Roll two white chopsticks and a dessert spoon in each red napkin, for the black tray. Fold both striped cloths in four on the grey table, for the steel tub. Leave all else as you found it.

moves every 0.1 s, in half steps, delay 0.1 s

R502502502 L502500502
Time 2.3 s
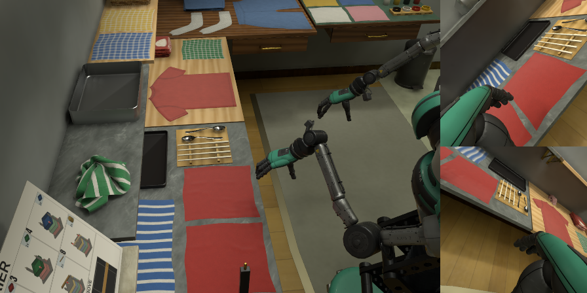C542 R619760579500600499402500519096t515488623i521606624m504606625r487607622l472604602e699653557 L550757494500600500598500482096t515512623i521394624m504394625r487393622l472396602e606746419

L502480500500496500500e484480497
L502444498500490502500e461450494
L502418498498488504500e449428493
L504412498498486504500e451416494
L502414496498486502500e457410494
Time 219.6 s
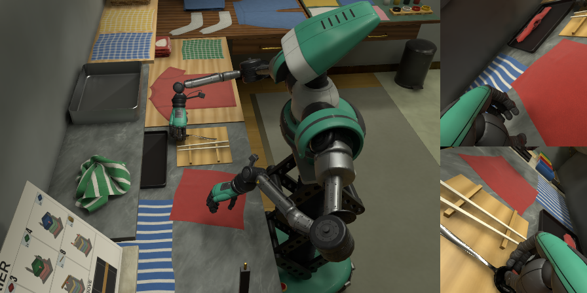C542 R459802597500600500502500400005t516539623i521558625m504560625r487557621l472559610e539736632 L503778476500600501598500478031t515476625i521430625m504430625r488430622l472428609e577717399

Rt500501500i500498500m500499500
Rt500505498i500496499m500497499
Rt501510496i500493498m500496498
Rt501512496i499493498r500495500l500495500
Rm500497499
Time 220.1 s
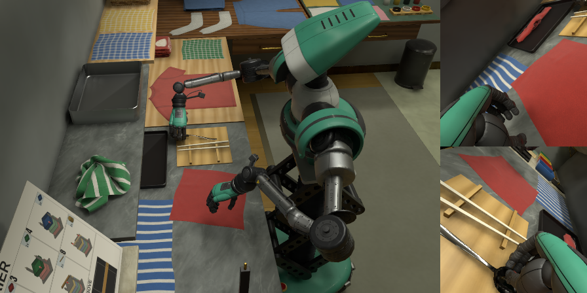C542 R459802597500600500502500400000t515542622i521556625m504556624r487557621l472559610e539736632 L503778476500600501598500478031t515476625i521430625m504430625r488430622l472428609e577717399

Ri499493498
Rr500498500
Rt501508497i500492497m500497499r500498500
Rl500499500
Rt501509497
hold
R504496502
R504488502
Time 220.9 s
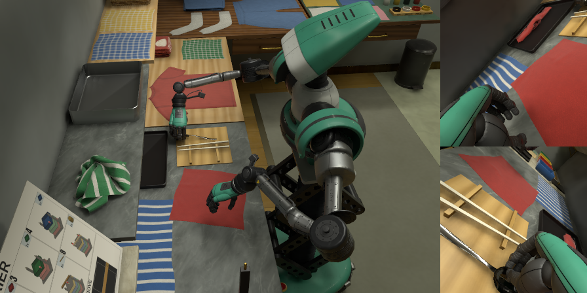C542 R459802597500600500502500400000t515543623i521555625m504556625r487551621l472553610e539736632 L503778476500600501598500478031t515476625i521430625m504430625r488430622l472428609e577717399

R504482500
R504482500
R504482500
R504480500
R508478499
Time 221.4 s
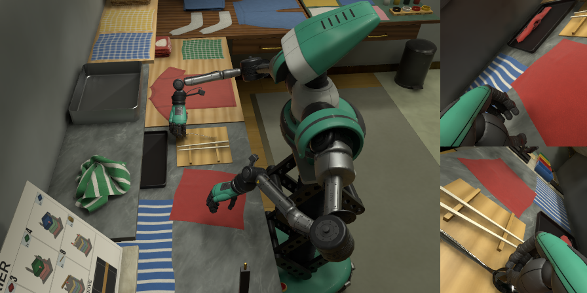C542 R459798597500600500502500400000t515543623i521555625m504555625r487551621l472553610e539735634 L503778476500600501598500478031t515476625i521430625m504430625r488430622l472428609e577717399

R512476497500502500500
R514474495500504500500
R514472495
R514472497500504500500
R514474497
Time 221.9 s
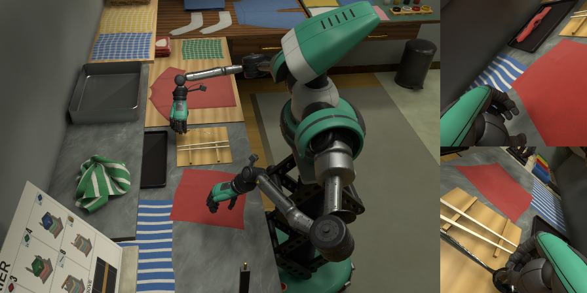C542 R462791596500600500500500400000t515543623i521555625m504555625r487551621l472553610e542732637 L503778476500600501598500478031t515476625i521430625m504430625r488430622l472428609e577717399

R510484499
hold
hold
hold
R504500500
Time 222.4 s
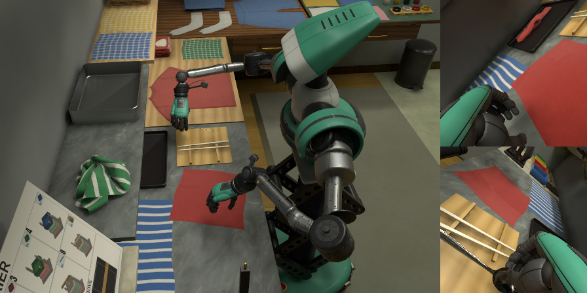C542 R463788596500600500499500400000t515543623i521555625m504555625r487551621l472553610e543731638 L503778476500600501598500478031t515476625i521430625m504430625r488430622l472428609e577717399

B497500500
B486500500
B471499500
B457499499
R516492503498502502500 B452498499
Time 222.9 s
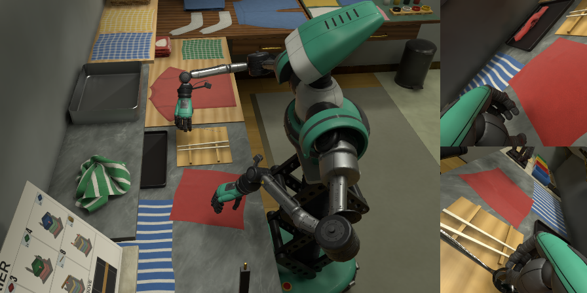C542 R472788597501600501499501400000t515543623i521555625m504555625r487551621l472553610e554731639 L513779477501600501598500478031t515476625i521430625m504430625r488430622l472428609e588717400

R512496503 B455499499
L502502500 B466499500
B483500500
hold
hold
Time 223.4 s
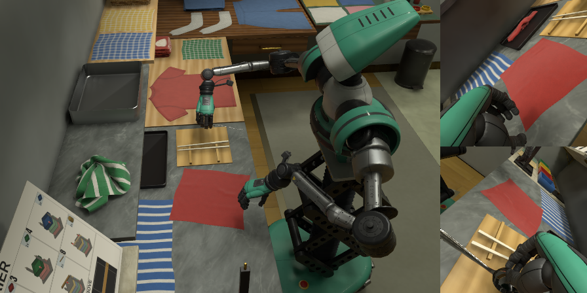C542 R489787599499600500498500400000t515543623i521555625m504555625r487551621l472553610e569731641 L530778479499600500598501478031t515476625i521430625m504430625r488430622l472428609e603717402

hold
hold
hold
R508498501
hold
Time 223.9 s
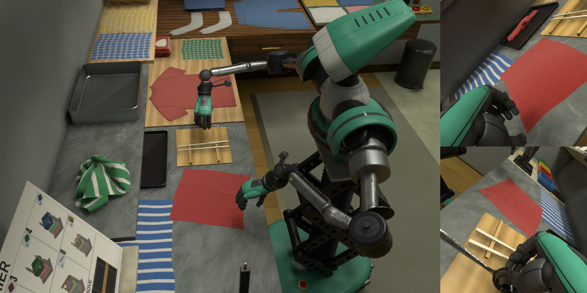C542 R488788599500600500498500400000t515543623i521555625m504555625r487551621l472553610e568731641 L529778479500600500598501478031t515476625i521430625m504430625r488430622l472428609e602717402

hold
hold
hold
R506498499 L486522503500496502500t500502500i500499500m500499500r500498500l500499500
L465544507500492502500m500498500l500498500
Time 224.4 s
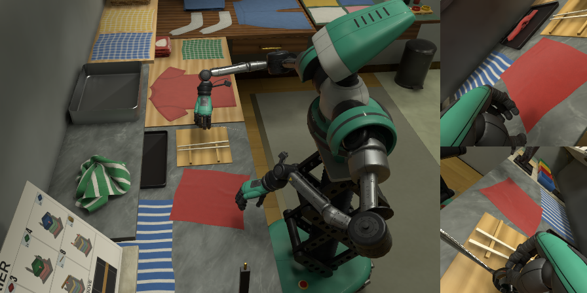C542 R488788599500600500498500400000t515543623i521555625m504555625r487551621l472553610e569731641 L528779479500600501598501478031t515476625i521430625m504430625r488430622l472428609e602717402

L455556508500490502500t500503500i500497500m500497500r500497500l500497500
L455556508500490502500i500499500m500499500r500499500l500498500
L457554508498492504500t500503500i500497500m500497500r500497500l500497500
L461552508498492504500m500498500r500498500
L472544505
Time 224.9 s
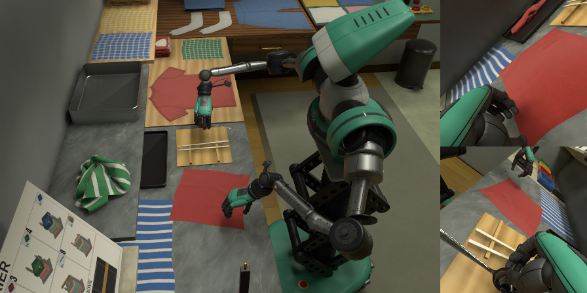C542 R488788599500600500498500400000t515543623i521555625m504555625r487551621l472553610e569731641 L515793481498600500599502486038t515479625i521427625m504427626r488426622l472424609e594729408

L486536501500498502500
L494532501
L496530502
L498520500
hold
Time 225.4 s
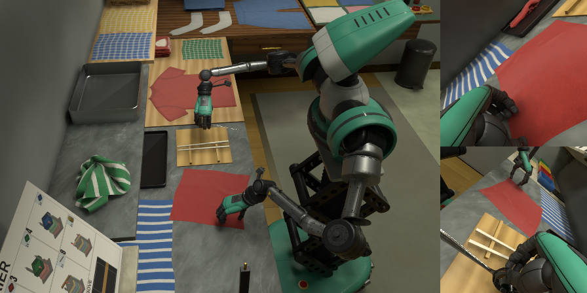C542 R488788599500600500498500400000t515543623i521555625m504555625r487551621l472553610e569731641 L511802482497600500599503488040t515480625i521426625m504426626r488425622l472423609e591736412

hold
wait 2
L504508500
L504512500
L502510502
hold
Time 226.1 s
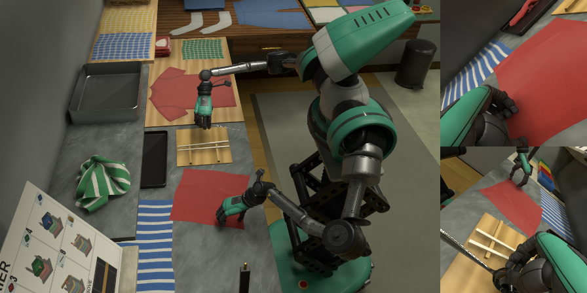C542 R488788599500600500498500400000t515543623i521555625m504555625r487551621l472553610e569731641 L511803482497600500599503488040t515480625i521426625m504426626r488425622l472423609e591736412

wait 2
L504504500
hold
L504506500
L502508500
L502508500
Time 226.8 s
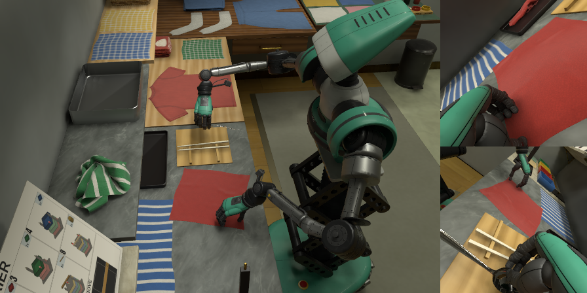C542 R488788599500600500498500400000t515543623i521555625m504555625r487551621l472553610e569731641 L511804482497600500599503488040t515481625i521426625m504426626r488425622l472423609e591737412

L504508500
R504502500
Lt500500499
hold
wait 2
L508506499500498500500t501499500
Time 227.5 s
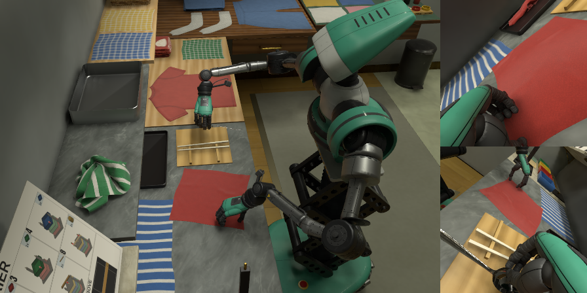C542 R488788598500600500498500400000t515543623i521555625m504555625r487551621l472553610e569731641 L511805482497600500599503488041t515481624i521426625m504426625r488425622l472423609e591737412

L516506503500494500500
L522506504500490500500
Rt502509497m501496499 L525508506500490500500t501500501
L525506508500490500500t501501501
L527506508500490500500t501502501
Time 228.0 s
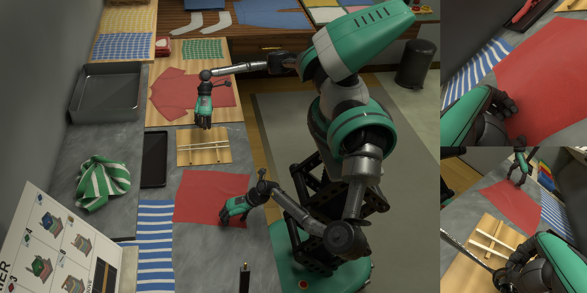C542 R488788598500600500498500400000t515542623i521555625m504555625r487551621l472553610e569731641 L515805483497600500600503495037t515477624i521426625m504425625r488425622l472423609e593738413

L527508508500490500500t501504501
L525508508500490498500t501505501
L527508510500490498500t501506501
L527506510500490500500t501507501
L527508510500490500500
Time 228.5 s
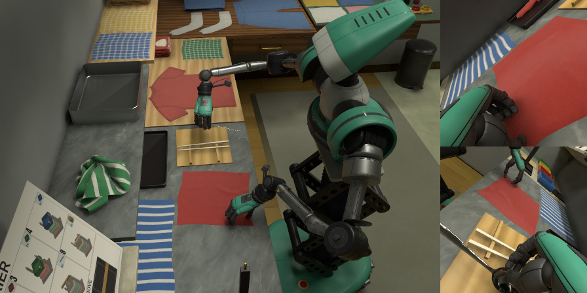C542 R488788599500600500498500400000t515542623i521555625m505554625r487551621l472553610e569731641 L520805485497600500600503503038t515478624i521426625m504425625r488425622l472423609e594740414

L525508510500490500500t501506501
L521508506500492500500t501506501
L514508503
hold
Lt501505500
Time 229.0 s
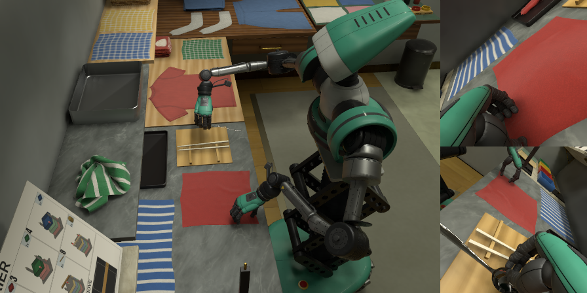C542 R488788599500600500498500400000t515542623i521555625m505554625r487551621l472553610e569731641 L524805487497600500600503509040t515480625i521426625m504425625r488425622l472423609e595742415

L506508501
R506500497500504500500 L506500501500502500500
R507498489500512500500 L508484499500504500500
R510498481500516500500 L506470499500504500500t501501500
R510498479500518502500 L506464499500504500500t500497500
R512498473500522502500 L505468493500506500500t499498500i500501500m500501500r500502500l500503500
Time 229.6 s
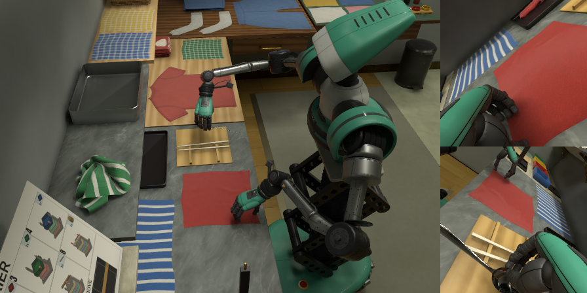C542 R489787596500600500490500401000t515542623i521555625m505554625r487551621l472553610e570730642 L525800487498600500600502507044t516485625i521426625m504426625r488425622l472423609e595741414

R512498461500528500500 L507476483500508500500t500493499i500503499m500502499r500503500
R515500448500530500500 L506480477500508500500t499497500i500501500m500501500r500501500l500501500
R515502444500530500500 L506482475500508500500t500496500i500501500m500501500
R515502444500532500500 L506484475500508500500t500494499i500503500m500502500r499500500l501500500
R513500445500532500500 L506484477500508500500t500498500i500501500m500501500r500501500
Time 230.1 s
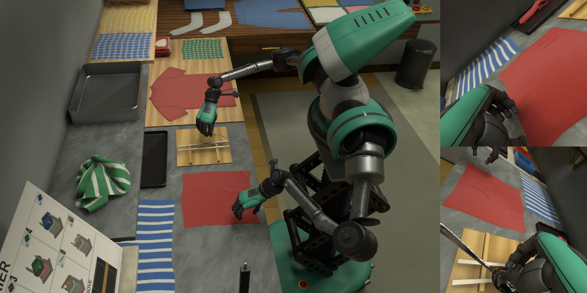C542 R492787582501600501462501408000t515542623i521555625m505554625r487551621l472553610e575729645 L526793481498600500600502499035t515478624i521428625m504427625r487427622l472425609e598732408

R513500445498532502500 L506482477500508500500t500495499i500503500m500502500l500501500
R515502444498532502500 L506482475500508500500t500502500i500499500m500501500
R517502444500532500500 L508482475500508500500t500499500i500501500r500501500l500502500
R515500444500532500500 L508482475500508500500t500502501r500501500l500501500
R513500445500532500500 L506484475500508500500t500499500r500502500l500502500
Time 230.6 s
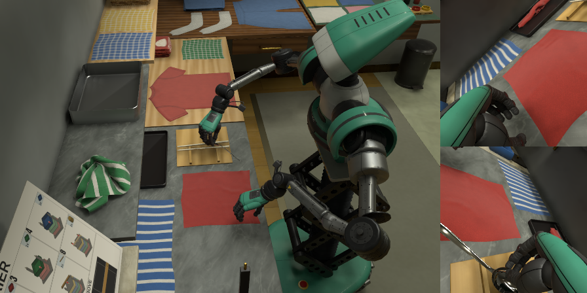C542 R494787568500600500439500421000t515542623i521555625m505554625r487551621l472553610e575731644 L526788476498600500600502492032t515476624i521429625m504429625r487428622l473426609e602724404

R513502445500532500500 L506484475500508500500t500494499i500503499m500502499l500501500
R513504447500532500500 L506488481t499500500i500501500m500501500
R515506448500532500500 L505494489500502500500t500501500i500500501
R516508450500532500500 Lt500503501i500499501
R516510450500532500500
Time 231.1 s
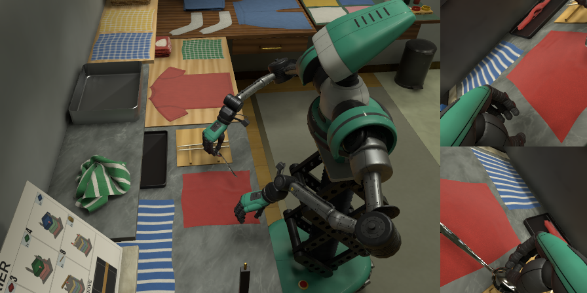C542 R497788554501600500419501442000t515542623i521555625m505554625r487551621l472553610e572739638 L527785471498600500599502488030t515475624i521431626m504430625r488430622l472428609e606716401

R515510448500532502500
R513510449500532502500e475540442
R514510451500532500500
R514510451500532500500
R516512450500532500500
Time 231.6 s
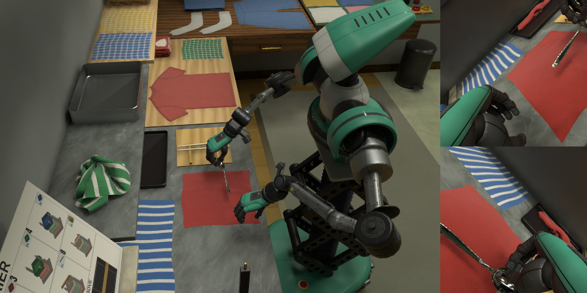C542 R500790541500600500405500468000t515542623i521555625m505554625r487551621l472553610e568750626 L527785471498600500599502488031t515476625i521431626m504430625r488430622l472428609e606716401

R516510450500532500500
R512508461500524500500
R506504481
R504502496t501510496r500499500l500499500
hold
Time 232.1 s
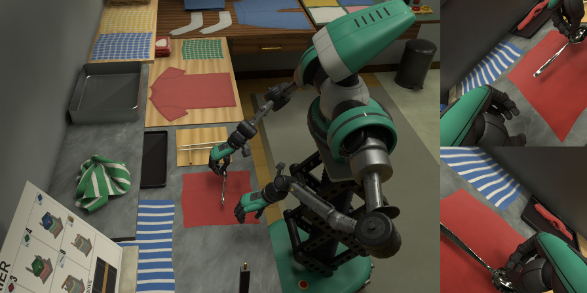C542 R502791531500600500401500488000t515542623i521555625m505554625r487551621l472553610e566758612 L527785471498600500599502488031t515476625i521431626m504430625r488430622l472428609e606716401

hold
R502512496500496500500
R501522488500492500500
R499528486500490502500
R499526486500492502500
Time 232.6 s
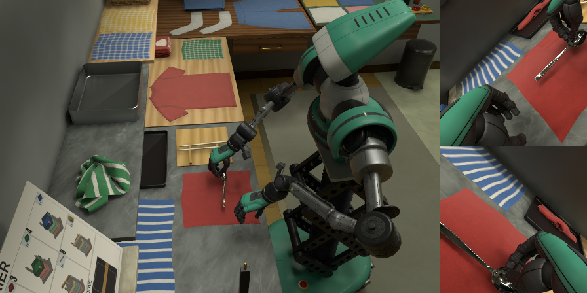C542 R502794530500600500401500484000t515543623i521555625m505554625r487550621l472552610e566758612 L527785471498600500599502488031t515476625i521431626m504430625r488430622l472428609e606716401

R501528486500492500500
R501526486500490500500
R499516492
hold
hold
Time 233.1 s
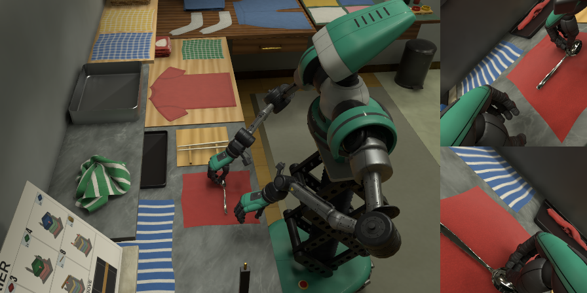C542 R501800526500600500403500477000t515543623i521555625m505554625r487550621l472552610e566759610 L527785471498600500599502488031t515476625i521431626m504430625r488430622l472428609e606716401

hold
R504502502
R504506502
R502510502
R502510500
R502508500
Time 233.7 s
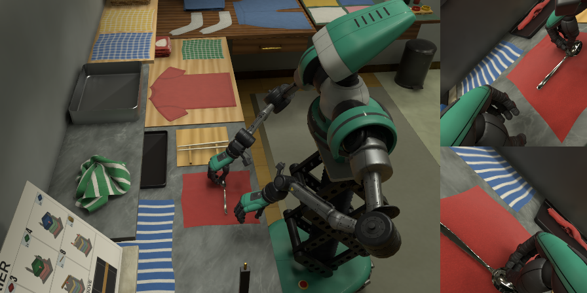C542 R501801527500600500403500477000t515543623i521555625m505554625r487550621l472552610e566759610 L527785471498600500599502488031t515476625i521431626m504430625r488430622l472428609e606716401

R504508500
R504510502
R502510502
R502508502
R504506500
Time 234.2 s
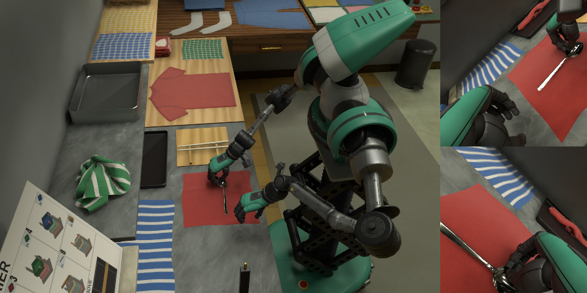C542 R501803527500600500403500477000t515543623i521555625m505555625r487550621l472552610e567759610 L527785471498600500599502488031t515476625i521431626m504430625r488430622l472428609e606716401

R502500500
hold
hold
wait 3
R504502502t501506498i499493498
Rt500502499i500498499m500499499
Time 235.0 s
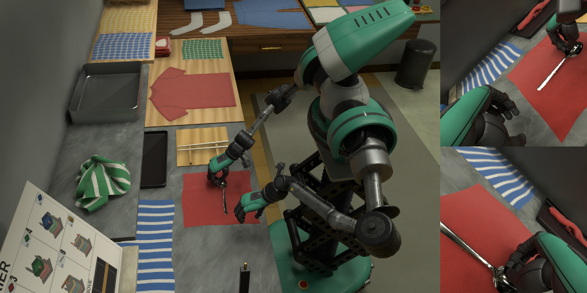C542 R501803526500600500403500477000t515543623i521556625m505555625r487550621l472552610e567759610 L527785471498600500599502488031t515476625i521431626m504430625r488430622l472428609e606716401

Rt500499500i500501500m500501500r500501500l500501500
R504500500t500499500m500502500r500502500l500502500
Rt500498500i500502500m500502500r500503500l500503500
Rt500498500i500502500m500502500
hold
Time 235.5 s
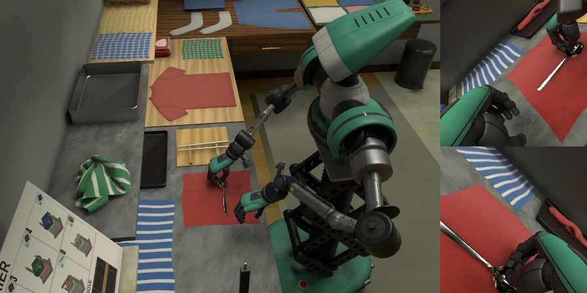C542 R502803527500600500403500477001t515541623i521558626m505557625r487552621l473554609e567760610 L527785471498600500599502488031t515476625i521431626m504430625r488430622l472428609e606716401

Rr500501500l500501500
Rt500496501i500502500m500502500r500505500l500505500
Rt500494501m500503500r500509500l500507500
Rt500494501
Rl500505500
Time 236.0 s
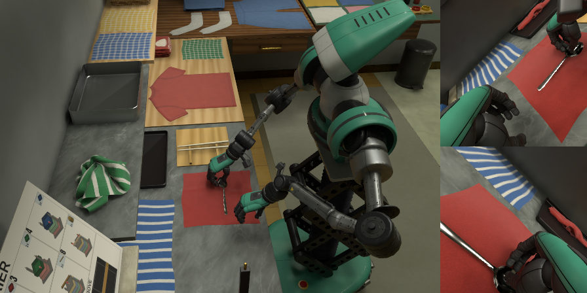C542 R502803527500600500403500477008t515537624i521560626m504560625r487557621l473559609e567760610 L527785471498600500599502488031t515476625i521431626m504430625r488430622l472428609e606716401

Rt500496501i500502500m500502500r500503500l500504500
Rt500496500r500502500l500504500
Rt500497500i500502500
hold
hold
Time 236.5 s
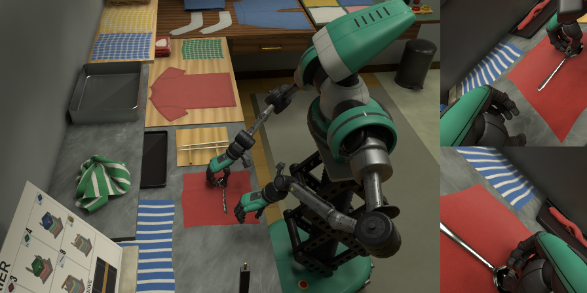C542 R502803526500600500403500477017t515531624i521563626m504563625r487563621l473566610e567760610 L527785471498600500599502488031t515476625i521431626m504430625r488430622l472428609e606716401

hold
R502492500t500499500i500501500m500501500r500501500
R502484500t500498500i500502500m500502500r500502500l500501500
R502482500
R502482502m500502500r500502500l500502500
R502482502
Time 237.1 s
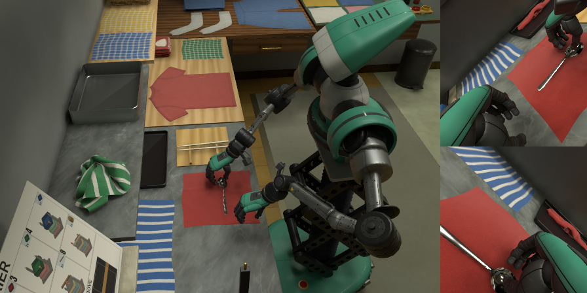C542 R502799526500600500403500477021t515529624i521565626m504564625r487565621l473567610e566759610 L527785471498600500599502488031t515476625i521431626m504430625r488430622l472428609e606716401

R502484500
R502490500
hold
hold
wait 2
R496484524500486500500t500497500i500503500m500502500r500502500l500502500
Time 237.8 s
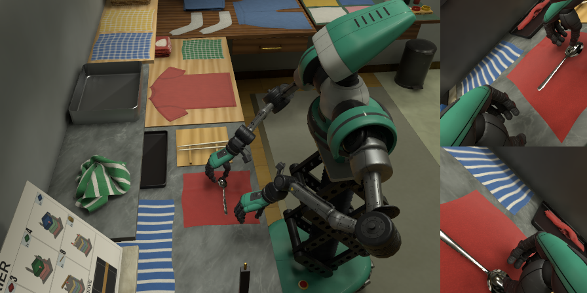C542 R501796526500600500403500477021t515529624i521565626m504565625r487566622l473568610e565759610 L527785471498600500599502488031t515476625i521431626m504430625r488430622l472428609e606716401

R490468547500474500500
R485460560500468500500t500493500i500506500m500506500r500506500l500506500
R485462558500466500500t500498500i500502500m500502500r500502500l500502500
R487474551498468500500t500495500i500505500m500505500r500505500l500505500
R490490545498468500500t500498500i500502500m500502500r500502500l500502500
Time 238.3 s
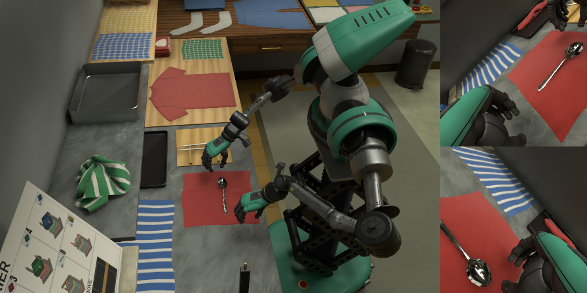C542 R498789537500600501410500457031t515524624i521570626m504570625r487571622l473573610e565751622 L527785471498600500599502488031t515476625i521431626m504430625r488430622l472428609e606716401

R494500543500468500500t500496500i500504500m500504500r500504500l500504500
R492500541500470500500t500498500i499501500m500502500r500502500l500502500
R492498541500470500500t500496500i499503500m500504500r500503500l500503500
R492498541500470500500t500498500m500502500
R494498541500470500500t501496500i500504500m500503500r500503500l500503500
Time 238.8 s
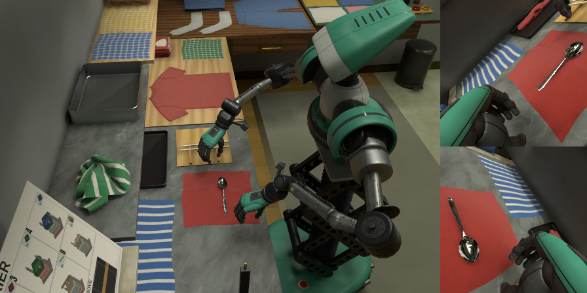C542 R495787549500600500428500430040t514519624i521574626m504575626r487575622l473577610e568740635 L527785471498600500599502488031t515476625i521431626m504430625r488430622l472428609e606716401

R492500541500470500500t501498500i500502500
R492500541500468500500t500497500i500503500m500503500r500503500l500503500
R494500541500468500500t500498500
R494500541500470500500t500497500i500503500m500503500r500503500l499503500
R494498543500470500500
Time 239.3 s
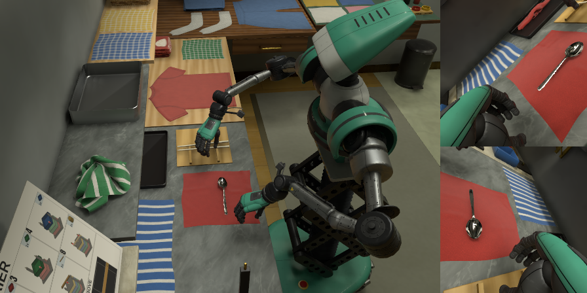C542 R493787560500600500451500413047t515516624i521578626m504578626r487579622l473581610e569735639 L527785471498600500599502488031t515476625i521431626m504430625r488430622l472428609e606716401

R492498543500468500500t500497500i500503500m500502500r500503500l500502500
R492500541500468500500m500502500l500502500e477498486
R494500539500470500500t500497500i500502500m500502500r501502500l500502500
R494500539500470500500
R495510537500470500500r500501500
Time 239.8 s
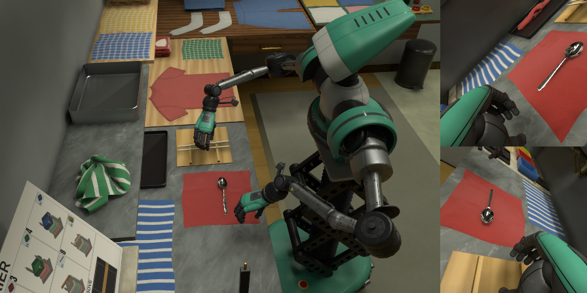C542 R490787570500600500475500403054t515513624i521581626m504581626r487582622l472584610e567733639 L527785471498600500599502488031t515476625i521431626m504430625r488430622l472428609e606716401

R497520532500472500500
R497524530500474500500
R497524528500474500500
R497524528500474500500
R496522526500476502500
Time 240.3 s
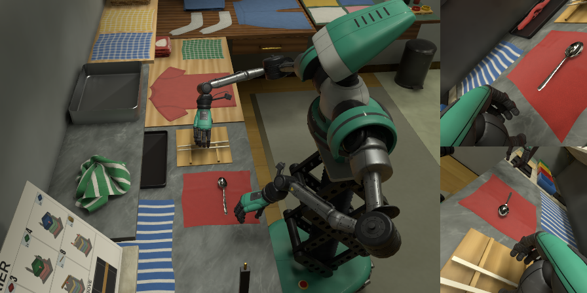C542 R488792579500600499503499400055t515511624i521582626m504582626r487583622l472585610e563735635 L527785471498600500599502488031t515476625i521431626m504430625r488430622l472428609e606716401

R500514518502484502500
hold
hold
hold
R502512502
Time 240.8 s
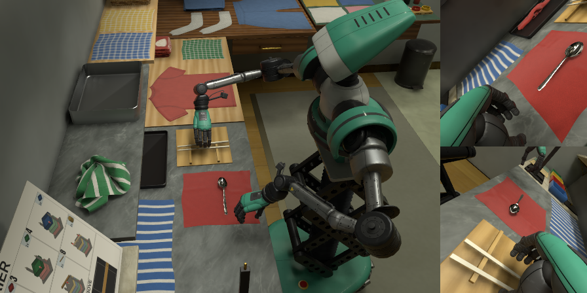C542 R487794582500600500513500401055t515511624i521582626m504582626r487583622l472585610e562735634 L527785471498600500599502488031t515476625i521431626m504430625r488430622l472428609e606716401

R502524502
R504528500
R504526500
R504526500
R504526502
